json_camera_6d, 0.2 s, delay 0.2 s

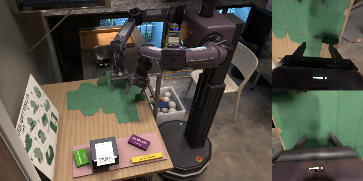R -105 -16 1456, 1 84 54, -97 14 -20, 80. L -10 16 1316, -27 77 58, 93 6 35, 80. Base. Camera 955, 3 -76 -65
{"right": {"position": [-0.105, -0.016, 1.456], "rotation": [0.245, 0.518, -0.820, -0.969, 0.139, -0.202], "gripper": 0.080}, "left": {"position": [-0.010, 0.016, 1.316], "rotation": [-0.236, -0.636, 0.735, 0.933, 0.064, 0.355], "gripper": 0.080}, "base": [0.000, 0.000, 0.000]}

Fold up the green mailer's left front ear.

{"right": {"position": [-0.105, -0.003, 1.467], "rotation": [0.244, 0.511, -0.824, -0.970, 0.138, -0.202], "gripper": 0.080}, "left": {"position": [-0.025, 0.014, 1.378], "rotation": [-0.244, -0.639, 0.730, 0.929, 0.063, 0.365], "gripper": 0.080}, "base": [0.000, 0.000, 0.000]}
